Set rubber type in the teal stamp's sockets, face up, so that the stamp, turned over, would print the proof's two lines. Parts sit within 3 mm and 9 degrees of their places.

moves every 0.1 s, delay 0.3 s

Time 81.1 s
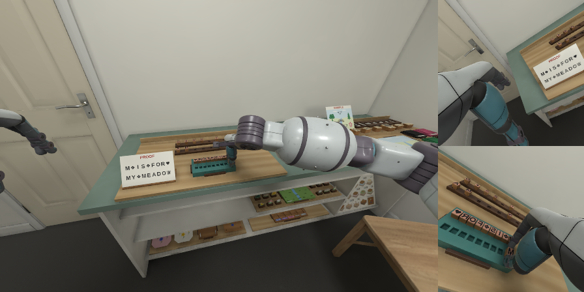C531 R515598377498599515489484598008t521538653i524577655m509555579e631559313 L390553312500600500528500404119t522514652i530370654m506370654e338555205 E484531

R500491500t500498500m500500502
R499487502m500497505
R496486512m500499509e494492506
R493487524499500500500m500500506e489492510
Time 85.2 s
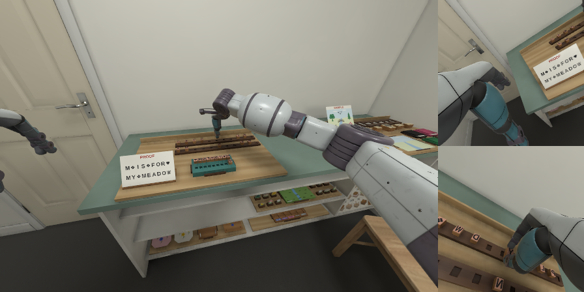C531 R501592431499600510489490599005t521539653i524574655m509554584e596556333 L390553312500600500528500404119t522514652i530370654m506370654e339555205 E484531

R510498447500500500500e529500486
R510500447500500500500e529500485
R510502446500500500500e527501485
R510504448500500500500e526502485
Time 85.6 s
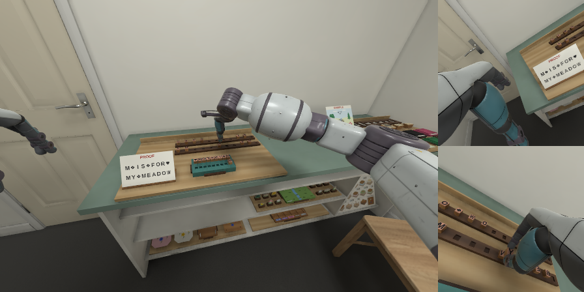C531 R505588408498599513489487599005t521539653i524574655m509555580e612555326 L390553312500600500528500404119t522514652i530370654m506370654e338555205 E484531

R510506449500500500500e522502486
R508510456500500500500e518503488
R506511467500500500500
R504512480
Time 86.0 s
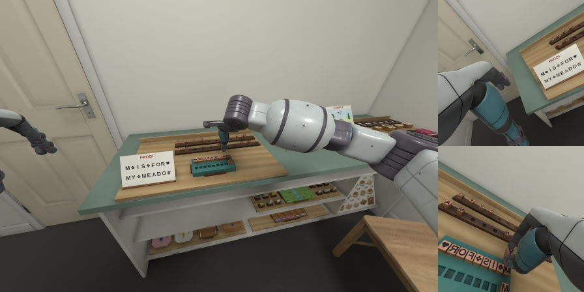C531 R508589389497599515489485598005t521539653i524574655m509555580e621555321 L390553312500600500528500404119t522514652i530370654m506370654e338555205 E484531

R501510491
R500507498
hold
hold
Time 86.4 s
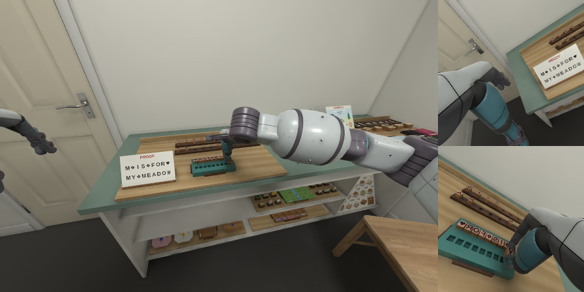C531 R511593377497599516489484598005t521539653i524574655m509555580e627557317 L390553312500600500528500404119t522514652i530370654m506370654e338555205 E484531

R500500500
hold
R500502500
R500505500
R500507500
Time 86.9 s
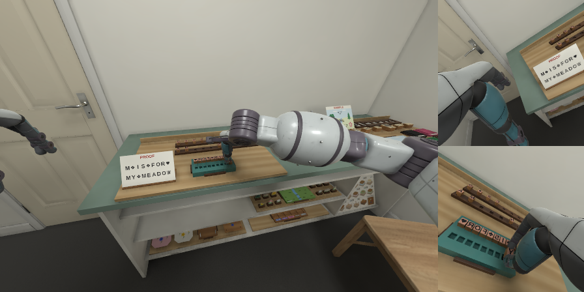C531 R511594376497599515489485598005t521539653i524574655m509555580e627558317 L390553312500600500528500404119t522514652i530370654m506370654e339555205 E484531

R500506500
R500505500
R500505500
R501504500
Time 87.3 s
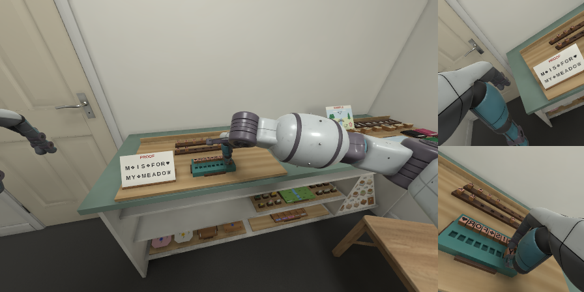C531 R511596376497599515489485598005t521539653i524574655m509555580e627559317 L390553312500600500528500404119t522514652i530370654m506370654e339555205 E484531

hold
hold
hold
R500500499t501505499i501495499
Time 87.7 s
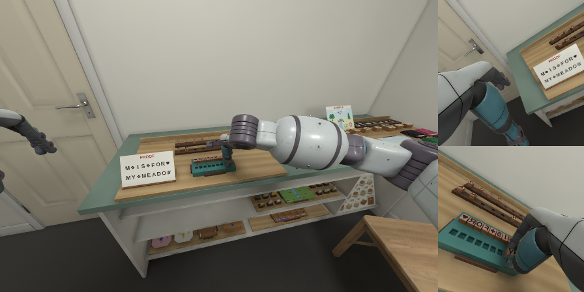C531 R511598376497599515489485598005t521539653i524574655m509555580e627559316 L390553312500600500528500404119t522514652i530370654m506370654e339555205 E484531

Rt500499500i500499500
R500500499i500501500
Rt500499500
Ri500501500
Rt500499500i500501500
R500498500t500496500i499503500
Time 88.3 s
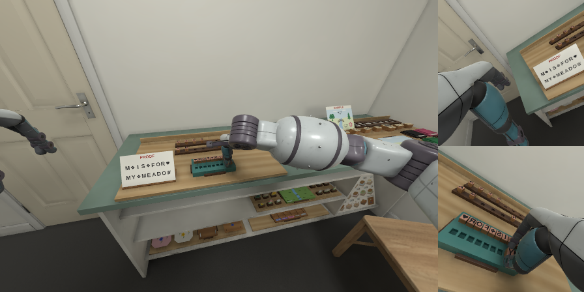C531 R511598376497599515489485598008t521538653i524576655m509555580e627559316 L390553312500600500528500404119t522514652i530370654m506370654e339555205 E484531

R500496500t500497500i499503499
R500491500i499503500m500500502
R498487501i500502500m500499506
R490485509m500499505e488492509
